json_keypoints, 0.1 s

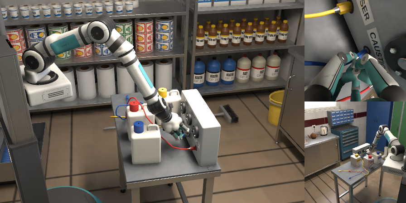R 598 -386 70, 56 0 -83, -5 -100 -4, 13, tips 0 -6 146, -16 4 116, 16 21 147, -5 10 141, 21 8 90. Base. Camera -238 -1560 1071, 43 75 -49, 87 -50 -1
{"arm": {"points": [530.6, -386.3, 170.0, 598.5, -369.1, 71.1, 596.9, -402.3, 69.8], "thumb": [0.0, -5.9, 146.1], "index": [-15.5, 3.6, 115.8], "middle": [15.7, 21.4, 146.5], "ring": [-5.1, 10.2, 140.6], "little": [20.7, 7.7, 89.8]}, "base": [0.0, 0.0, 0.000]}

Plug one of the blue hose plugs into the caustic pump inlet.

{"arm": {"points": [532.3, -386.4, 169.7, 600.6, -366.0, 71.0, 598.6, -405.9, 69.5], "thumb": [0.0, 17.6, 127.6], "index": [-17.6, 6.3, 112.1], "middle": [15.9, 21.5, 146.2], "ring": [5.5, -8.2, 124.2], "little": [19.9, 6.7, 93.2]}}
